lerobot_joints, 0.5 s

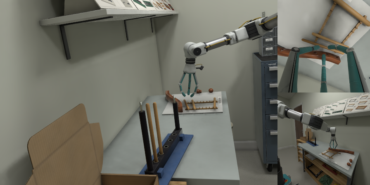R joints 47 66 -57 83 70 -73 -65, 574 -580 87, 15 -5 -99, 19 98 -2, 34, tips 0 -23 200, 20 12 199, -20 12 200. Torso joints 459. Base. Camera 689 1027 560, 12 -96 -25, -99 -8 -14
{"j1.pos": 47.3, "j2.pos": 66.2, "j3.pos": -57.3, "j4.pos": 82.7, "j5.pos": 69.9, "j6.pos": -72.8, "j7.pos": -65.0, "grip.pos": 19, "thumb_x.pos": 0.0, "thumb_y.pos": -23.4, "thumb_z.pos": 199.5, "index_x.pos": 20.3, "index_y.pos": 11.9, "index_z.pos": 199.3, "middle_x.pos": -20.1, "middle_y.pos": 11.6, "middle_z.pos": 199.6, "t1.pos": 458.9, "forward.pos": 0.0, "left.pos": 0.0, "turn_left.pos": 0.0}

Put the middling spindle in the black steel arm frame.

{"j1.pos": 47.0, "j2.pos": 63.1, "j3.pos": -52.8, "j4.pos": 78.0, "j5.pos": 71.1, "j6.pos": -76.3, "j7.pos": -29.1, "grip.pos": 19, "thumb_x.pos": 0.0, "thumb_y.pos": -23.6, "thumb_z.pos": 199.6, "index_x.pos": 20.1, "index_y.pos": 11.6, "index_z.pos": 199.4, "middle_x.pos": -19.8, "middle_y.pos": 11.3, "middle_z.pos": 199.1, "t1.pos": 458.9, "forward.pos": 0.0, "left.pos": 0.0, "turn_left.pos": 0.0}
